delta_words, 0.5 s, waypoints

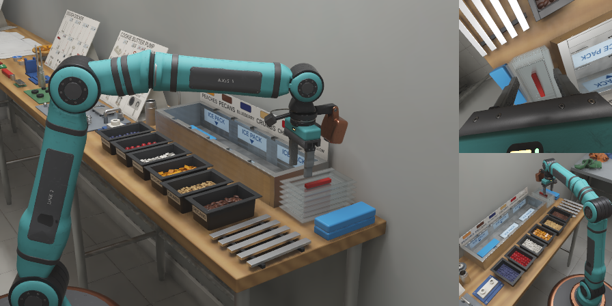R 180 642 1466, -1 100 0, -37 -1 93, 70. Camera 782, 0 38 92, 100 1 0

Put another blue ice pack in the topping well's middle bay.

R right 73 down 24 near 89 ccw 11
